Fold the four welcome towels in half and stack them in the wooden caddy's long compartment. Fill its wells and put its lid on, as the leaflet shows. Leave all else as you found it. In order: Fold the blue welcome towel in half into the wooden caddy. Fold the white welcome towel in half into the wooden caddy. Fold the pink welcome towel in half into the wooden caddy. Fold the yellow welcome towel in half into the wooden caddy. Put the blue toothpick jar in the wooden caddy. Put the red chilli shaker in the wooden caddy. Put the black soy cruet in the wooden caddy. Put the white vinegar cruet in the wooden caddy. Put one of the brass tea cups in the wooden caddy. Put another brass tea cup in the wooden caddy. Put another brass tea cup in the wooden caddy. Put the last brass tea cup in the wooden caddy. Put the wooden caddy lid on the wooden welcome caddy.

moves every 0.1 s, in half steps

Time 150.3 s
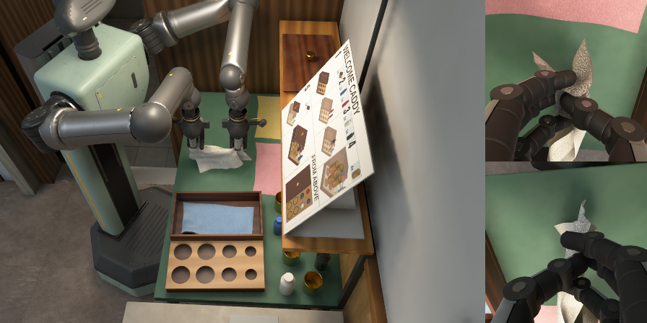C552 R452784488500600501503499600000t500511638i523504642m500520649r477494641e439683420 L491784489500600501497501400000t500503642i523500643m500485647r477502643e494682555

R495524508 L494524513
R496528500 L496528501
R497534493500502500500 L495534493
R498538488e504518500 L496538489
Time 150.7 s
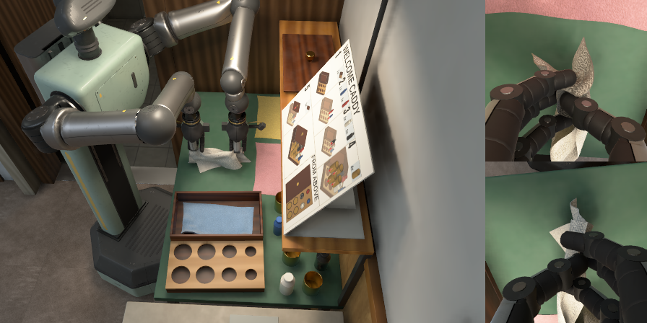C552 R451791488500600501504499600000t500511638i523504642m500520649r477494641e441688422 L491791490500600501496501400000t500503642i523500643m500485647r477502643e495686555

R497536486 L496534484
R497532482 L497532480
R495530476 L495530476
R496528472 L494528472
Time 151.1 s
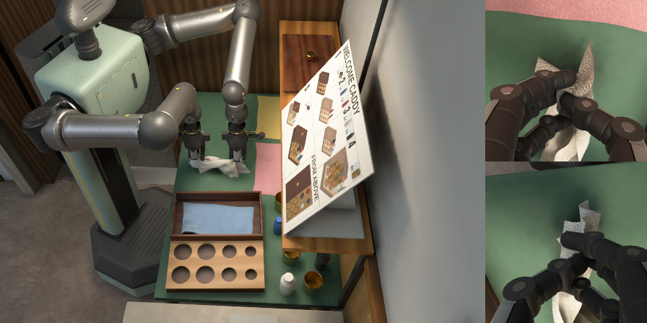C552 R451798485500600501504499600000t500511638i523504642m500520649r477494641e441691420 L490798486500600501496501400000t500503642i523500643m500485647r477503643e497691549

R497528469 L495526470
R497526469 L496526472
R495526470 L496526472
R496524472 L496524472
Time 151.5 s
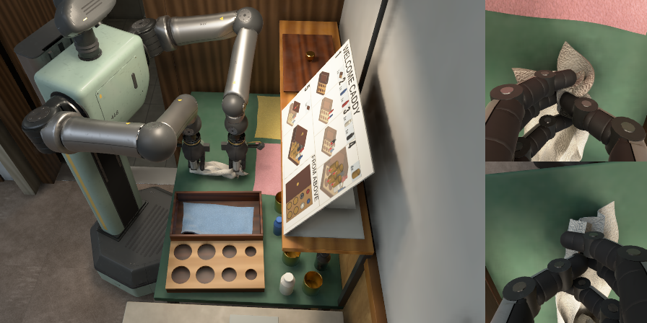C552 R451805478500600501504499600000t500511638i523504642m500520649r477494641e441695415 L490805480500600501496501400000t500503642i523500643m500485647r477503643e497695541

R498522473 L496520472
R497518475 L495518476
R497512480 L497512482
R498508488 L497508486
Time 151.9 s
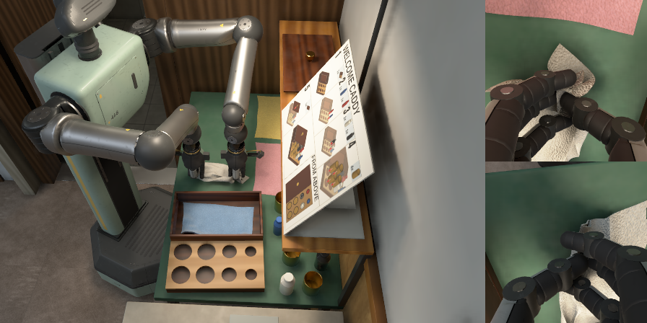C552 R451809473500600501504499600000t500511638i523504642m500520649r477494641e440698410 L490809475500600501496501400000t500503642i523500643m500485647r477503643e497698536

hold
R497500499
hold
hold
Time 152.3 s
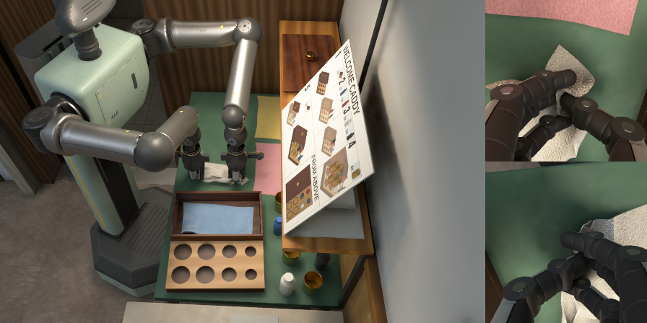C552 R451810472500600501504499600000t500511638i523504642m500520649r477494641e439698410 L490809474500600501496501400000t500503642i523500643m500485647r477503643e497699535

hold
hold
R497498499 L497498499
R497498497 L497498497
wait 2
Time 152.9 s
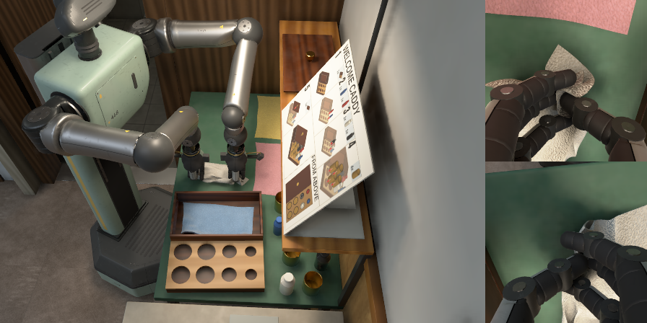C552 R451809472500600501504499600000t500511638i523504642m500520649r477494641e439698410 L490809473500600501496501400000t500503642i523500643m500485647r477503643e497699535

hold
Rt500505496i500503501m500481493r500503501 Lt500494497i500499501m500509497r500497501
R498496501t500484504i500514504m500495497r500518505 L498496501t500510501i500485503m500497499r500483503
Rt500465507i500525505m500510498r500532506 Lt500528503i500471503m500484500r500468503
R497496499t500455506i500528503m500516498r500536504 L497494499t500533503i500474502m500479500r500465502
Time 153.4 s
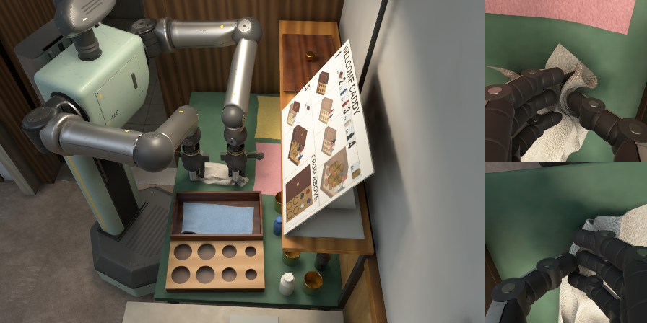C552 R451809472500600501504499600009t500494643i523520646m500521647r477513646e439698410 L490809474500600501496501400019t500515644i523483646m500479646r477484646e497698535

R497494499m500518500 L497494499t500528502i500477501
R498494501t500475501i500512500r500517500 L498494501i500486500
R498494501t500488499i500505500r500508500 L498494501t500508500
Lr500498500
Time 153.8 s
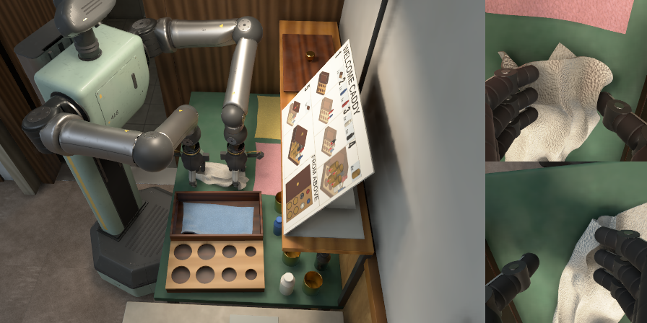C552 R451808472500600501504499600054t500464645i523535646m500535647r477535647e439697409 L490808474500600501496501400054t500537645i523466647m500465647r477465646e497698535

R497496499 L497496499
R497494499t500499500 L497494499
R498488501 L498488501
R498482501 L498482501
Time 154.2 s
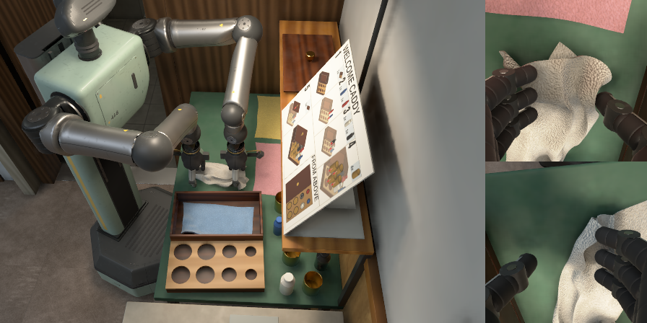C552 R451806472500600501504499600055t500462645i523535646m500535647r477535647e439696409 L490806474500600501496501400055t500537645i523465647m500465647r477464646e497697535

R498474501e495480498 L498474501
R497470499e493474498 L498468501
R497470499502500499500 L498468501
R496472501504500499500 L496472501504500500500
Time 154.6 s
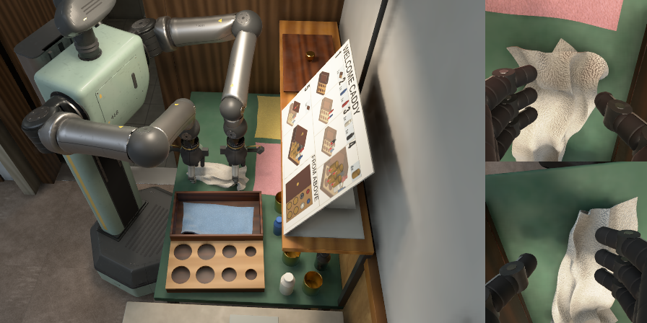C552 R451800472501600502504498600055t500462645i523536646m500535647r477535647e437692408 L490800474500600501496501400055t500537645i523465647m500465647r477464646e497694537

R496476506506500500500 L497478503508500499500
R497482510510500498500 L498482507511500500500
R498486518513500500500 L497486514513500500500
R497486525513500500500 L497486520513500500500
